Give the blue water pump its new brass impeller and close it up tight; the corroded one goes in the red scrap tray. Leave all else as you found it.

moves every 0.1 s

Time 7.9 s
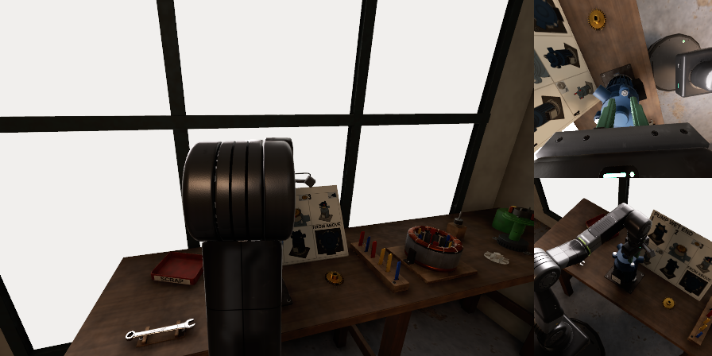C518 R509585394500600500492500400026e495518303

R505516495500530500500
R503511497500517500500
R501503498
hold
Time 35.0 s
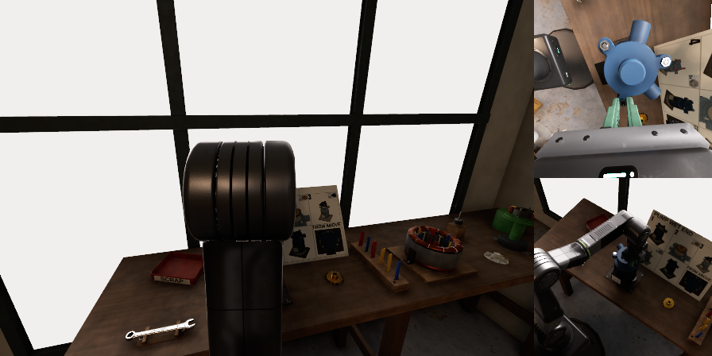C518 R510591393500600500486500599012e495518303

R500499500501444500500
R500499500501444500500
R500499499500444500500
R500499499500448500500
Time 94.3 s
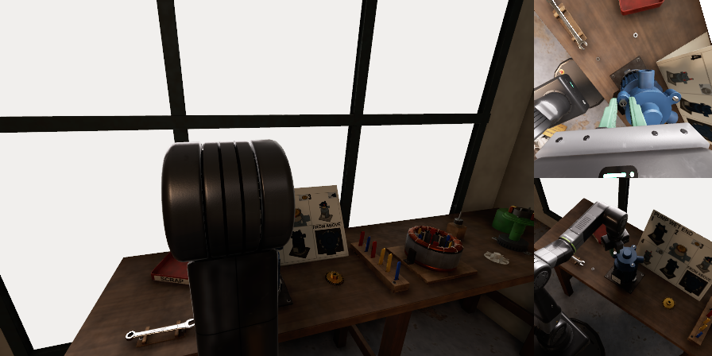C518 R486592388500600500536500593021e492517297

R500500500500558500500
R500499500500558500500
R500500499500559500500
R500500499500559500500
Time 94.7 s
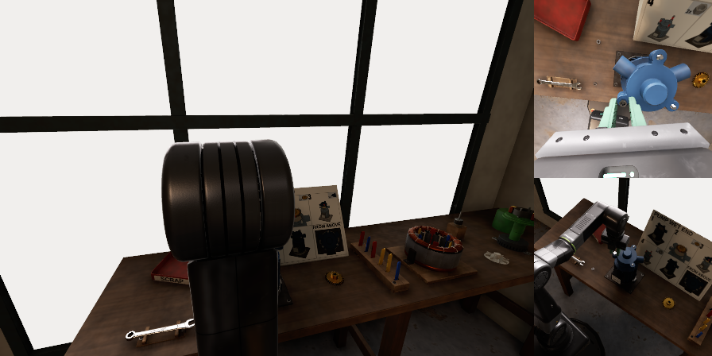C518 R486592388500600500595500532021e492517297

R500500500500558500500
R500500500500558500500
R501500499500558500500
R501499499500558500500
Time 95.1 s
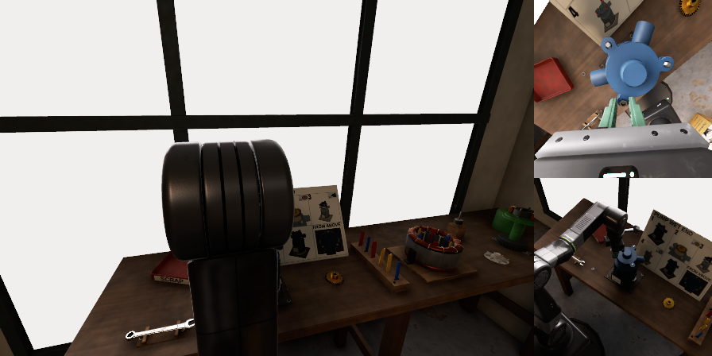C518 R486592388500600500590500457021e492517297

R500499499500558500500
R500500500501558500500
R500500500501558500500
R500499499500558500500
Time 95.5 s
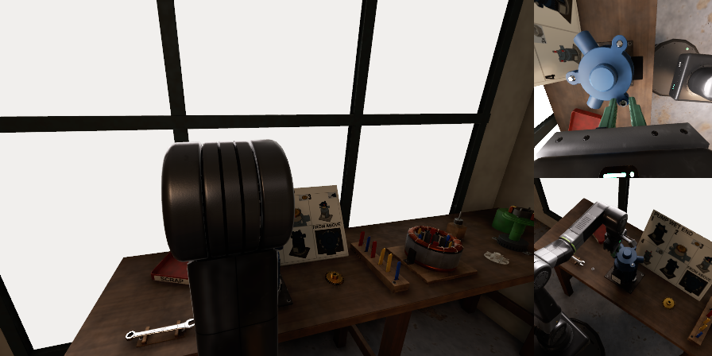C518 R487592388500600500515500401021e492517297

R500500499500558501500
R500500500500558500500
R500500500500554500479
R500500499500534500500
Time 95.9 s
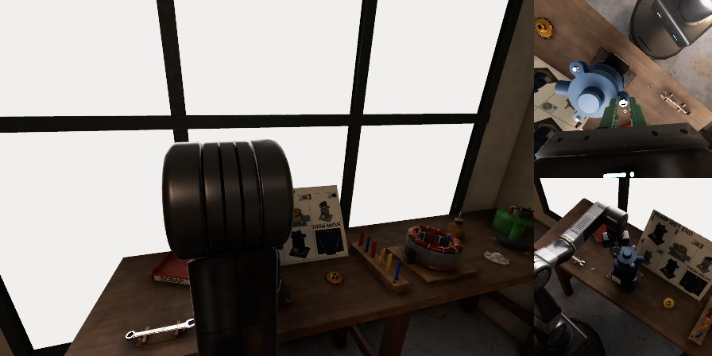C518 R486592388500600500436500423021e492517297

R500499499501513500500
hold
hold
hold
hold
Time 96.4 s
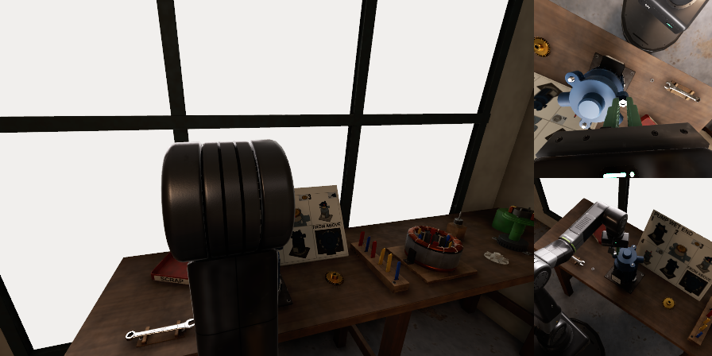C518 R486592388500600500427500431012e492517297

hold
R500500499500475500500
R500500499500451500500
R500500499500443500500
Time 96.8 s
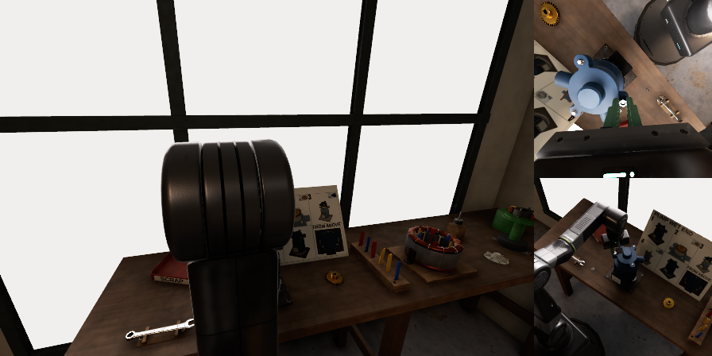C518 R486592388500600500456500410012e492517297

R500500500500442500500
R500500500499442500500
R500500500500442500500
R500500500500442500500
